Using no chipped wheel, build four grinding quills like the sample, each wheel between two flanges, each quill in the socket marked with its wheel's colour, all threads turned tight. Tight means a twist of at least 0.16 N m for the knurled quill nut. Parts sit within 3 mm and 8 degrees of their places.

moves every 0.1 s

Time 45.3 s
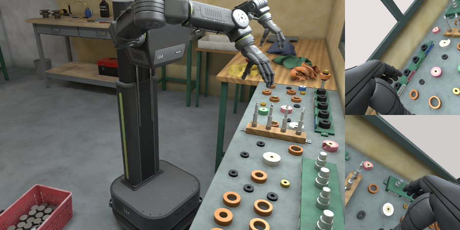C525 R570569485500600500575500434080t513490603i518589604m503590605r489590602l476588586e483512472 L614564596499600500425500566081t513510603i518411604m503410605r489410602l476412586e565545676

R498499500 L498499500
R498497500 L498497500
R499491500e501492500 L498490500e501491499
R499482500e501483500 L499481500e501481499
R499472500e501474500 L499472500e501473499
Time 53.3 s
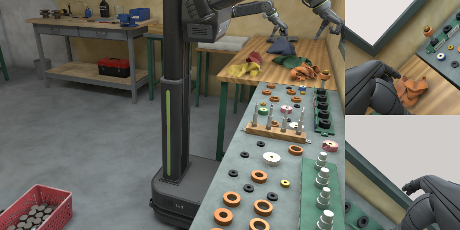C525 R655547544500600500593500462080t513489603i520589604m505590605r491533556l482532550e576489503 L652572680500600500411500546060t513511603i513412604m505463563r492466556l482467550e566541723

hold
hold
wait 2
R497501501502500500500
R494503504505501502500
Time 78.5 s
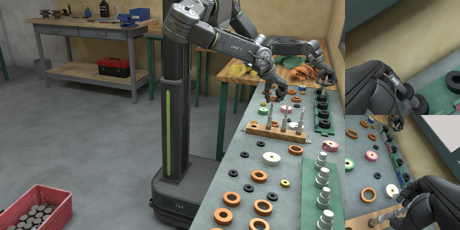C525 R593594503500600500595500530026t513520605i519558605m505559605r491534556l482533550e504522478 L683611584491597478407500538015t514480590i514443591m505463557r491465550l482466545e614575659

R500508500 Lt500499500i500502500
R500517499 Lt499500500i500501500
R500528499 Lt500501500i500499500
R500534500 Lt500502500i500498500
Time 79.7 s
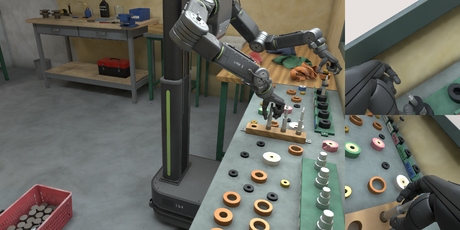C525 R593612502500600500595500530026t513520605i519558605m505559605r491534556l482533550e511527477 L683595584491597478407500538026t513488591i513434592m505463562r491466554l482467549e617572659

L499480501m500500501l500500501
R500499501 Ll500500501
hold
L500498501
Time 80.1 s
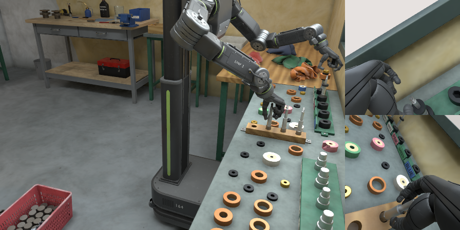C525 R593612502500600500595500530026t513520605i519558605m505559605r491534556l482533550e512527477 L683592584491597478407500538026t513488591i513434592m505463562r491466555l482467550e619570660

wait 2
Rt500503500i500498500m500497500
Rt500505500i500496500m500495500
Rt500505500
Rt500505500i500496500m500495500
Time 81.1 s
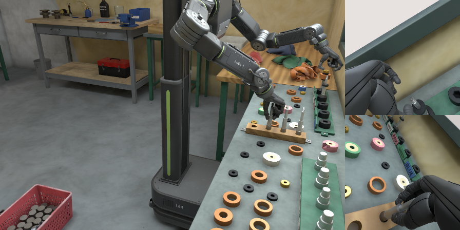C525 R593612502500600500595500530011t513527605i520551605m505549606r491534556l482533550e512527477 L683592584491597478407500538026t513488591i513434592m505463562r491466555l482467550e619570660

Rt500504499i500499500m500499499
Rt501510497i500497499m500497498r500500498l500500499
Rt502517495i499496498m500495497l500500498
Ri499494497m500494497r500500497
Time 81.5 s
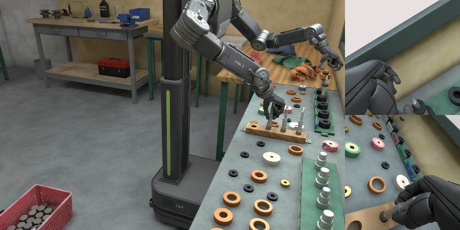C525 R593612502500600500595500530008t513529604i520552606m505549605r491534554l482533549e512527477 L683592584491597478407500538026t513488591i513434592m505463562r491466555l482467550e619570660

Rt501515495i498492497m500493497l501500498 L498499500
R499495501t501514495i498491497r500500498l501500498 L492501496
R499491501r500500498 L484503489500501499500
R500485501i499491497r500500498l500500498 L472506479
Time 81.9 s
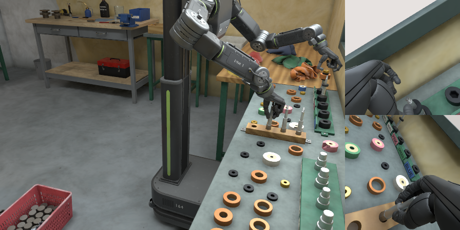C525 R593611502500600500595500530008t513529604i520551605m505549605r491534552l482533547e511526477 L681592582491597478408501538026t513488591i513434592m505463562r491466555l482467550e618570659

R500480501 L462509470500502500500
R500476501r500500498l500500498 L453513463501502500500
R500474501 L449515459501502500500
R503474503 L447518458501502500500
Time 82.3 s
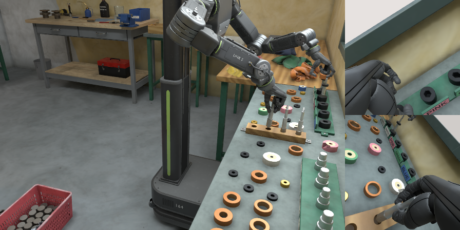C525 R593604502500600500595500530008t513529604i521551605m505549605r492534550l482533545e509524477 L667596570491597479408500540026t513488591i513434592m505463562r491466555l482467550e614575654

R509475506r500501498l500501498 L447519458500502500500
R523479513 L448521458500503500500e482513474
R538483520 L449523458e490506478
R550487526 L449525458500503500500e500499480
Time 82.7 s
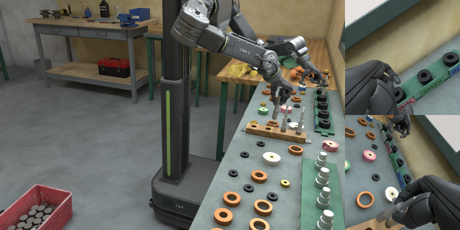C525 R601598506500600500595500530008t513529604i521551605m505549605r492535548l482534543e512524477 L651603556491597480409500542026t513488591i513434592m505463562r491466555l482467550e609579646

R557490529 L449527459e505494480
R560492531r500501499l500501500 L450529460501502500500e499497475
R561493532 L450530461501502500500e489502470
R561496532 L452530463
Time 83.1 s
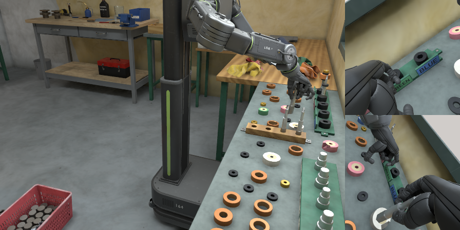C525 R619596515499600500595501530008t513529604i521551605m505549605r492535547l481535543e531528477 L636613543491598481410500544026t513488591i513434592m505463562r491466555l482467550e609579639

R561498532 L455529466500502500500
R562500532e567509519 L463525472500502500500
R562502532e566509524 L472519479
R562505532e563509528 L483511488
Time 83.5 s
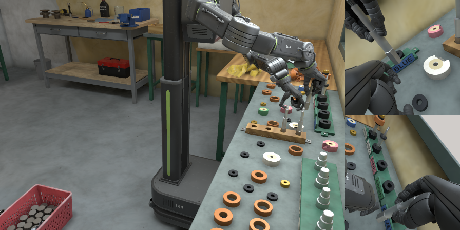C525 R639596525499600500595501530008t513529604i521551605m505549605r492535547l481535543e551531482 L625621534490598482411500546026t513488591i513434592m505463562r491466555l482467550e602581630

R561508532e561510533
R558510531
R554511528
R544511523
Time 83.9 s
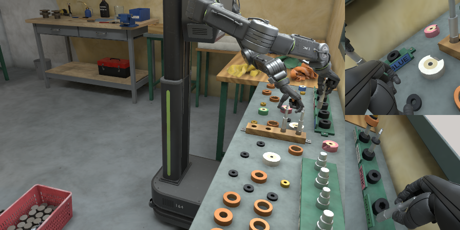C525 R657600534499600500595501530008t513529604i521551605m505549605r492535547l481535543e569534493 L623622533490598482411500546026t513488591i513434592m505463562r491466555l482467550e601581628

R533509517
R519505511
R509502506
hold
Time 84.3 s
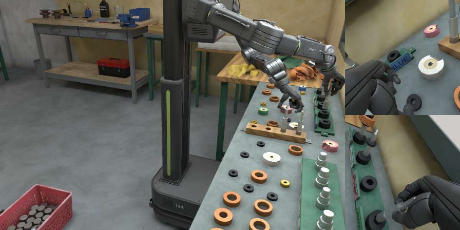C525 R664602538499600500595500530008t513529604i521551605m505549605r492535547l481535543e577537500 L623622533490598482411500546026t513488591i513434592m505463562r491466555l482467550e601581628

hold
hold
R498504499500498497500
R496508498500497495500
R496511498500497495500
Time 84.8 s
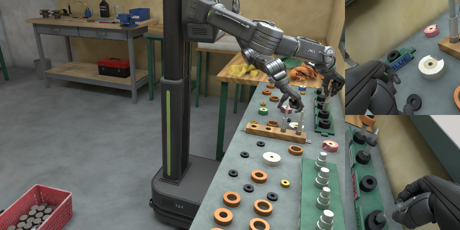C525 R664603538502600500595498531008t513529604i521551605m505549605r492535547l481535543e576538499 L623622533490598481411500546026t513488591i513434592m505463562r491466555l482467550e601581628

R496512499
R498513501
R499514501
R499515502
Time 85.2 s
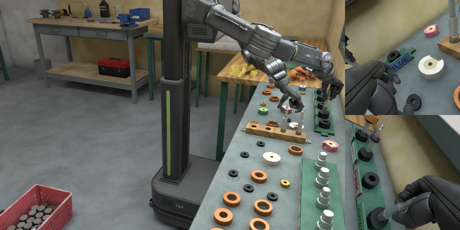C525 R663607537505600500594496533008t513529604i521551605m505548605r492535547l481535543e575540500 L623622533490598482411500546026t513488591i513434592m505463562r491466555l482467550e601581628

R499514501t502513495i498490496r500501500
R499510501
R499505501
hold
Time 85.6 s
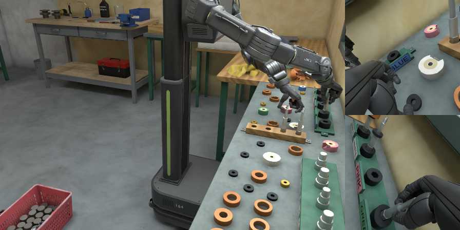C525 R663611537505600500594496533008t514529604i521550605m505548605r492536547l481535543e575542501 L623622533490598482411500546026t513488591i513434592m505463562r491466555l482467550e601581628

hold
Rt501511497i498493498m500496499 L500509501
Rt500504499i499498499m500499499 L500517501
Rt500499500i500501500m500501500 L500525501
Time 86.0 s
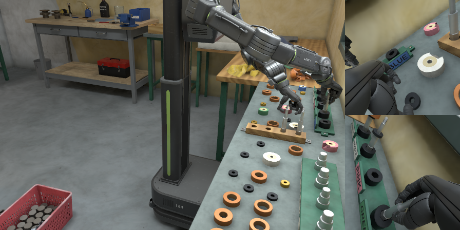C525 R663611537505600500594496533009t513528604i520551605m505548605r492536547l481535543e575542501 L623625533490598482411500546026t513488591i513434592m505463562r491466555l482467550e600581628

Rt500499500i500501500m500501500 L500526501
R499496501t500498500i500501500m500502500 L500524502
R499490501t500498500i500502500m500503500 L500519502
R499480501t500494500i500506500m500508500r500499501l500499501 L499512502
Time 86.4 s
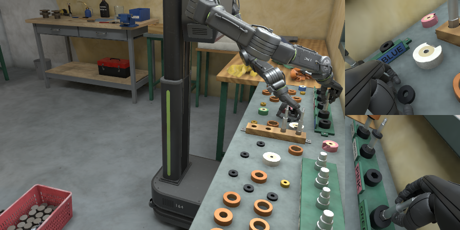C525 R663610537505600500594496533014t513526604i521554605m505551605r492536547l481535543e575542501 L624632533490598482411500546026t513488591i513434592m505463562r491466555l482467550e598582628

R499471501t500494500i500507500m500508500r500500503l500500502e500483493 L499506501
R499462501r500498505l500499503
R499457501t499497500i500501500m500503500r500499503l501498505
R499460501r500498504
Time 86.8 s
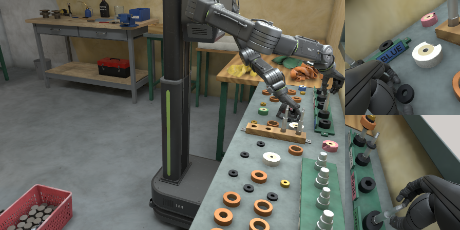C525 R663598537505600500594495533026t513520604i521559605m505558605r492534551l482533547e575536498 L624632533490598481411500546026t513487590i513434591m505463562r491466555l482467550e598582628

R499467501i499499500l500500502
R499479501r500499503l500500501
Rl500500501
Rr500500502l501499502
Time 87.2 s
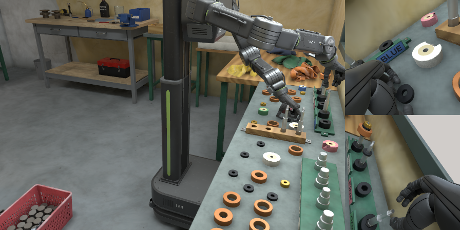C525 R663592537505600500594496533026t512520604i520559605m505559605r492533555l482533549e574533496 L624632533490598481411500546026t513487590i513434591m505463562r491466555l482467550e598582627

hold
hold
Lt500498500i500503500
Lt501495500i501505500
hold
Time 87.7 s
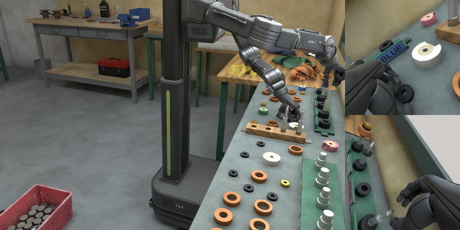C525 R663592537505600500594496533026t512520604i520559605m505559605r492533556l482533550e574533496 L624632533490598481411500546023t514486590i514437591m505463562r491466555l482467550e598583627

Li500505500
Li500505500
hold
Lt500498501i501504501
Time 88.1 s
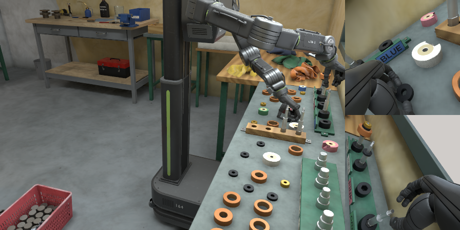C525 R663592537505600500594496533026t512520604i520559605m505559605r492533556l482533550e574533496 L624633533490598481411500546018t514483590i514442591m505463562r491466555l482467550e598583627

Lt500497501i501504501
Lt500496501i501504501
Lt500499500i500501500
Lt500497499i500503498m500500498r500500498l500500499
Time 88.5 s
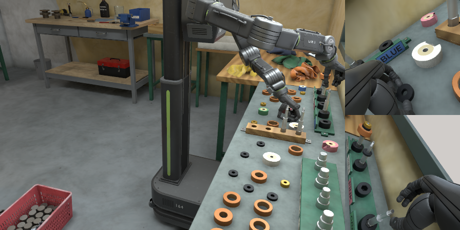C525 R663592537505600500594496533026t512520604i520559605m505559605r492533556l482533550e574532496 L624632533490598481411500546016t514482590i515444592m505463562r491466555l482467550e598583627

Lt499496499i500504498m500500497l501500498
R499499500 Lt500495499i501505498r500500497
R493498496500502500500 L500502502500501499500m500500497l501499498
R484496490500505500500 L500501501m500500497r500500498l501500498
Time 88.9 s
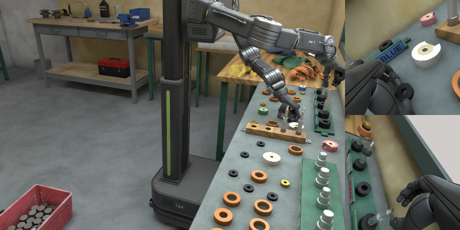C525 R662591537505600500595496532026t512520604i520559605m505559605r492533556l482533550e574532496 L623633533490598481411500546015t515480590i515443591m505463559r492466552l483467547e598583627

R472494482500510501500 L500495501
R461492475500514501500 L502488501500500500500m500500497r500500498l500500498
R452492469500517501500 L509476502500499500500e512494502
R446492465500519501500 L517466503t499498499i500504499m500500498r500500498l500500498
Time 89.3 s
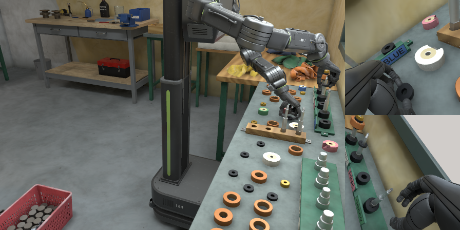C525 R651589528504600500598496518026t512520604i520559605m505559605r492533556l482533550e564531488 L625629533491598482411500546014t515480591i515443591m505463555r492466550l482467545e599582628

R443494464500520501500e448492474 L528456504500498500500t499500499i500503499r500499499l500499499
R443496463500521502500 L537451505500498500500i500504499m500500501l500499500
R443499463500521502500 L544448506500497500500
R443502463501521502500 L547447506500497500500t500498500e530477498
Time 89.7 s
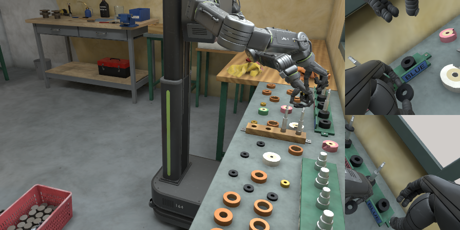C525 R633588516503600499600497495026t512520604i520559605m505559605r492533556l482533550e547529480 L636614534491598482410500544015t514481590i514443592m505463556r492465550l482466545e606578629

R442505463501520502500 L548448506500497500500t500497499i500505498e538468499
R443507463501520502500 L549450506500497500500e545458502
R445510464500520502500 L551456507500497500500t500496498m500499499r500499499l500500499e546452503
R450512467500518502500 L551465507500497500500i501506498m500499498l500499499e537457502
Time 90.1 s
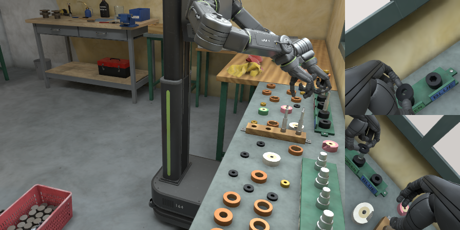C525 R616591503501600500596499474026t512520604i520559605m505559605r492533556l482533550e529528476 L652599536492598481409500541015t514480590i514443592m505463556r492465549l482466545e619567629

R459512473500515501500 L545477507500497500500r500499498
R469510481500511501500 L536488506t500498499i501505498m500500498l500499499
R480506489500507501500 L523495504499498500500t500499499i501504499m501500500
Lt500500499m500501501r500500501l501501501
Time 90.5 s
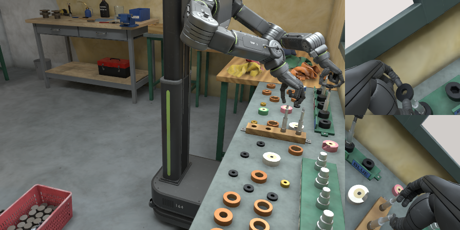C525 R606594497500600500593500462026t512520604i520559605m505559605r492533556l482533550e519527476 L663595538492598481408500539015t514480591i514443592m505462554r492464548l482465543e625559629

Lm500501502r500501502
L501500502500500499500m500500502l501501502
hold
hold
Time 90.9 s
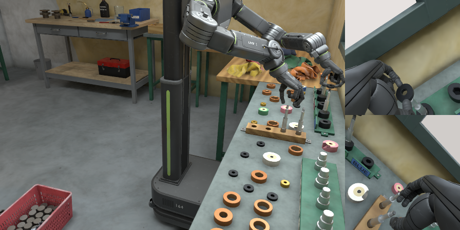C525 R606594497500600500592500462026t512520604i520559605m505559605r492533556l482533550e518527476 L664595538492598481408500539016t514481590i515443592m506463556r492465550l482466545e625559629

L499503502498500500500
L500507503497500501500
L500510503
L500513503498500500500
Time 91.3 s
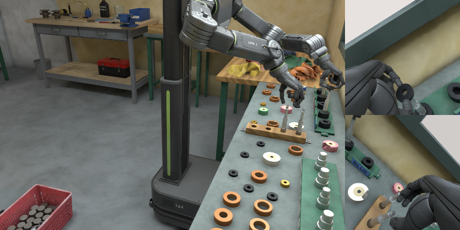C525 R606594497500600500592500462026t512520604i520559605m505559605r492533556l482533550e518527476 L664598538492597479408501539016t514481590i515443592m506463556r492465550l482466545e625560630

L500516502
L499521502
L499524502
L499527502
